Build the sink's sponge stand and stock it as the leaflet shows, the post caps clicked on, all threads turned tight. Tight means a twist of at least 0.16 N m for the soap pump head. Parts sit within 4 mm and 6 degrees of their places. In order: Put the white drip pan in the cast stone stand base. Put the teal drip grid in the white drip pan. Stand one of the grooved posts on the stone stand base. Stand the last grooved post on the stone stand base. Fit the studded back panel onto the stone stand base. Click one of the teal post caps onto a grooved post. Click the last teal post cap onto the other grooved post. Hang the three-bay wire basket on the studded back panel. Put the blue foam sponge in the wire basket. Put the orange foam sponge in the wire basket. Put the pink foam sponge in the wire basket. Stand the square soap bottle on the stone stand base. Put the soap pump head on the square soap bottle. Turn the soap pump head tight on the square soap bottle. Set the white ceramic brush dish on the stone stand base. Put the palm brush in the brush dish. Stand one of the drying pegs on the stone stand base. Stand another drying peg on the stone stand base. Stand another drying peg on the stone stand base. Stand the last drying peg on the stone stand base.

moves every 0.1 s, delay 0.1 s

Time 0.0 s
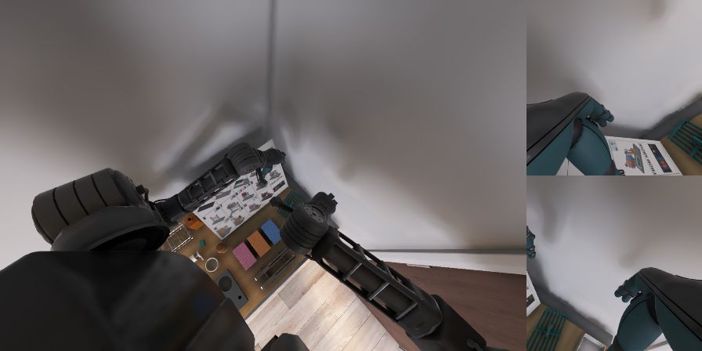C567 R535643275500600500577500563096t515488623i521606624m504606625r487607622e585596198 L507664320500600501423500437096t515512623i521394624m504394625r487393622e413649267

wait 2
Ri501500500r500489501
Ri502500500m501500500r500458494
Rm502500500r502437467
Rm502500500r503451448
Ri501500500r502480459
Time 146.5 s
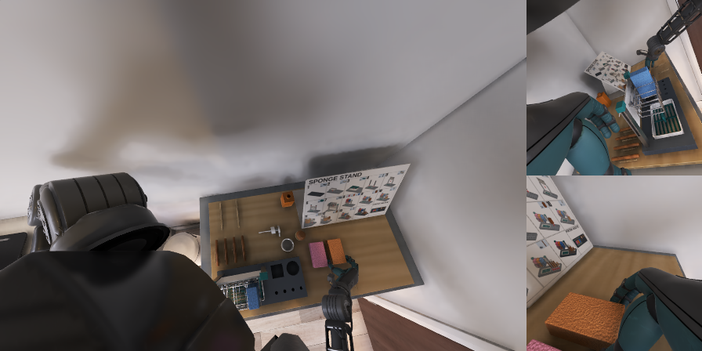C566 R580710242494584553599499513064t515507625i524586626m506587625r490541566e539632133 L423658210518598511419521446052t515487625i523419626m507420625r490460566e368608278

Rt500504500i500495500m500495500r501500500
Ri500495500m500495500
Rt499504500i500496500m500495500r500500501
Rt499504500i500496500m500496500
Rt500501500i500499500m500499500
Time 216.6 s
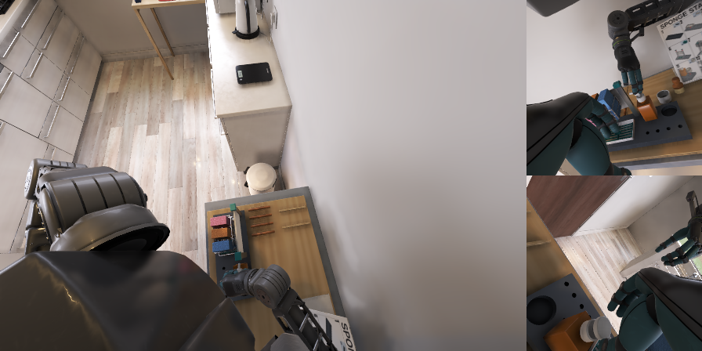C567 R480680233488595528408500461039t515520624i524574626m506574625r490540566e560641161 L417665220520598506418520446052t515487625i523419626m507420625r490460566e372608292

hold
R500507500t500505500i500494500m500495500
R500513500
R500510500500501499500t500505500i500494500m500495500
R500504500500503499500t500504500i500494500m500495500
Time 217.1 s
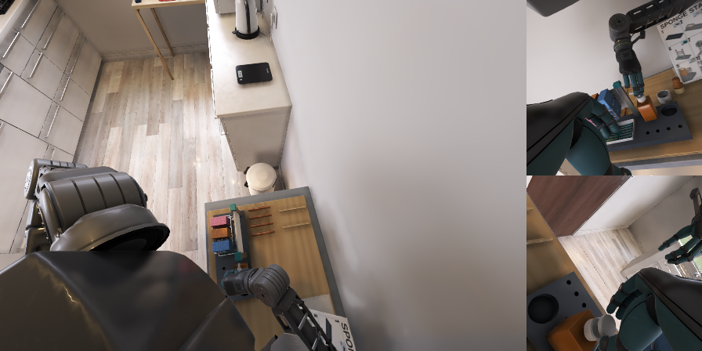C567 R480684233488595528408500461030t515524625i524569626m506569625r490540566e560641161 L417665220520598506418520446052t515487625i523419626m507420625r490460566e372608292

R499500500500503500500t500504500i500494500m500495500
R500500500500504500500t499500500i500499500m500495500
R500500500500509500500m500495500
R499500500500516500500t501506499i499495499m500499500
R498501500500525500500t502514497i499492498m500497498r500501498
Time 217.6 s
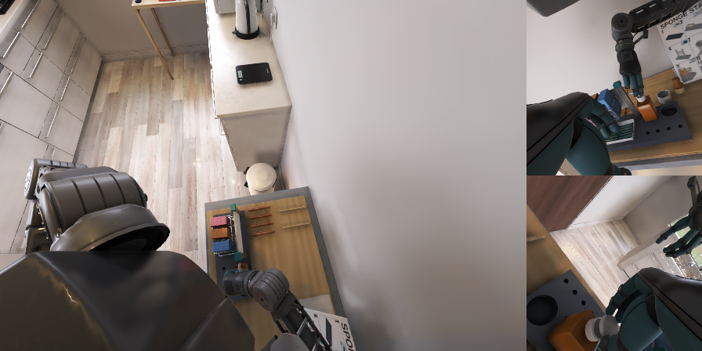C567 R480684233491595529405501469026t514524625i524566626m506564626r490540566e559641159 L417665220520598506418520446052t515487625i523419626m507420625r490460566e372608292

R498501500500533500500t502516496i499492498m500497498r500500497e478499461
R498501499501537500500i499491498m500495498r500500497
R498501500501538499500t503516496i498490497m500494498r500500497
R498501501501538499500t504517495i498489497m499493497r500500497
R498501501500538499500t504518495r500500497
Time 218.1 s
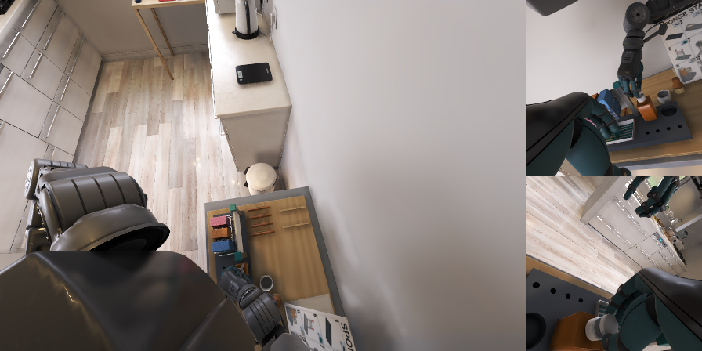C567 R480685233508595529403501526023t514527624i524565626m507564625r490540562e547641140 L417666220520598506418520446052t515487625i523419626m507420625r490460566e372608292

R498501501500538499500r500500497
R498502501501538499500t504518495r500501497
R498502501501539499500
R498501502500536499500t503514497i499492498m500495499
R498502501500524499500t501505499i500497499m500498499r500500501
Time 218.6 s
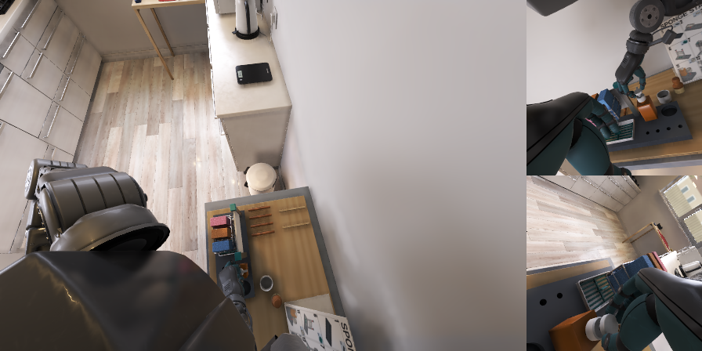C567 R480685234526595515448500586022t514527624i524565626m506563625r490541557e520637124 L417666220520598506418520446052t515487625i523419626m507420625r490460566e372608292

R500502501500512499500t500499500i500501500m500501500r500499501
R501502500500505499500t500497500i500504500m500503500
R500500500500503499500t501496500i500505500m500505500
R500494500t502493500i499510500m500509500r500500504
R500489501500497500500t501496500i499507500r500500505
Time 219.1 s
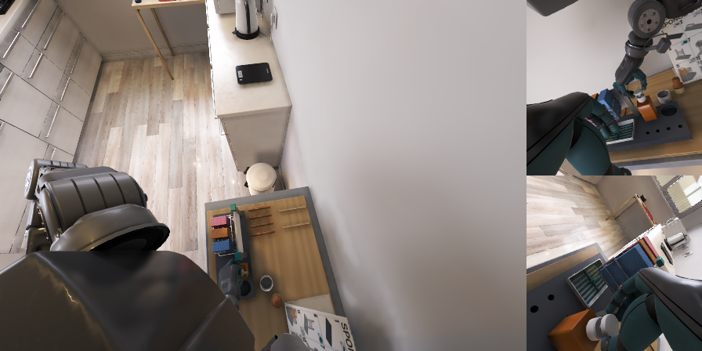C567 R480685233529595510465501594031t514522624i524569626m506568625r490540559e507634122 L417665220520598506418520446052t515487625i523419626m507420625r490460566e372608292

R500490500500480500500t501498500i499503500r500500505
R501494498500461501500r500500504
R503497497499450501500m501500500
R503499498499448501500t500501500
R502500499500448501500
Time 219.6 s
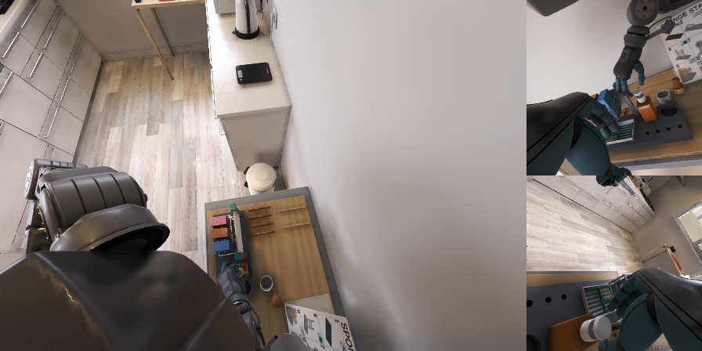C567 R479681233520595524421501561040t515519624i523574626m506574625r490540566e527639127 L417665220520598506418520446052t515487625i523419626m507420625r490460566e372608293

R503500499499448501500e559506550
R504500499499448501500
R503499501499447501500
R503500501499447501500e526502561
R503500501499448501500
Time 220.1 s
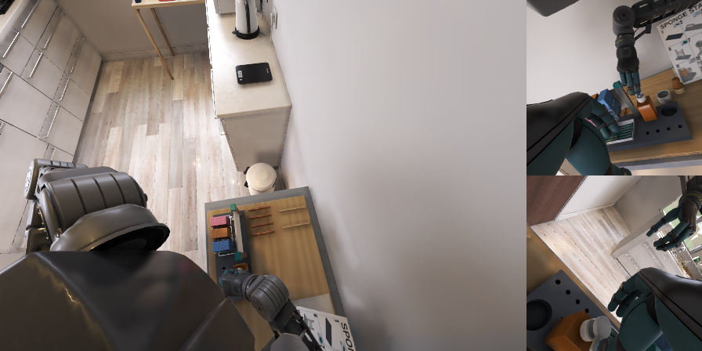C567 R480681233493595530404502472039t515520624i523574626m507574625r490540566e556642154 L417665220520598506418520446052t515487625i523419626m507420625r490460566e372608292

R503500501499448501500
R503500502499447501500
R501500503499447501500
R500499503499451500500e499487565
R501499502499469499500
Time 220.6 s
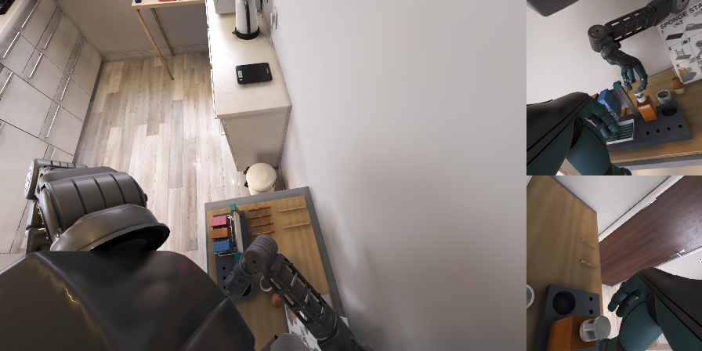C567 R480681233471595511466500406039t515520624i523574626m507574625r490540566e560640186 L417665220520598506418520446052t515487625i523419626m507420625r490460566e372608292

Re502492519
hold
R500500500500500500500
hold
hold
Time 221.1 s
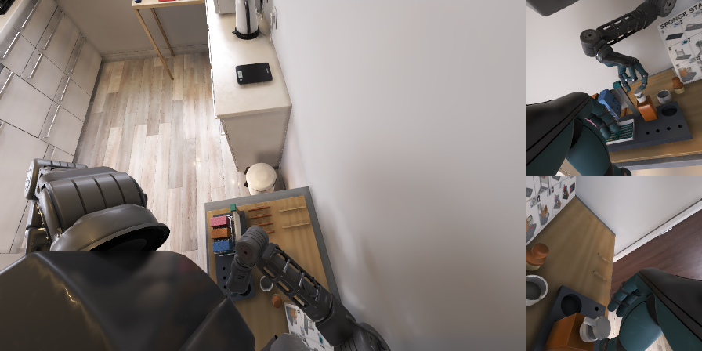C567 R480681233470595505485500401039t515520624i523574626m507574625r490540566e560636198 L417665220520598506418520446052t515487625i523419626m507420625r490460566e372608292

R500508501t500505500i500493499m500496500
R499514501501501500500
R499511500500502500500t500505500i500494500m500496501
R500504500500503501500t500504500i500496500m500496500
R501501500500504500500t500504500i500495500m500495500
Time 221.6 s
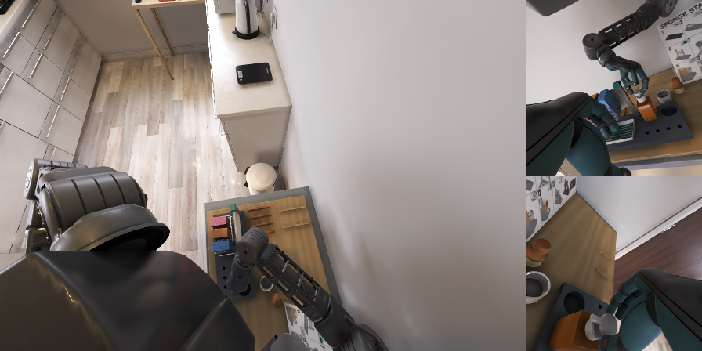C567 R480684234470595505483500401028t515525625i523568626m507570626r490540566e560637197 L417665220520598506418520446052t515487625i523419626m507420625r490460566e372608292

R500500500500505500500t500499500i500501500m500494500
R500500500500509500500i500501500m500495500
R500501500501515500500t501502500i500498500m500499500
R500501498501522500500t502510498i500494499m499498499
R500501498500528501500t502515496i499492498m499496498r500500497
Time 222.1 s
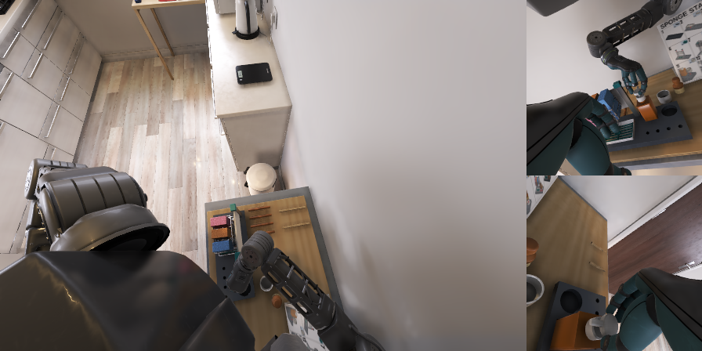C567 R480685234472595512465501406026t514525625i524567626m507565626r490540566e561638192 L417665220520598506418520446052t515487625i523419626m507420625r490460566e372608292

R500500498500531501500m500495498
R499500499500532500500t502513497i499492498m500495498r500500497
R498500499500531500500r500500497
R498500499500531500500t503513497
R498500499500531500500r500500497
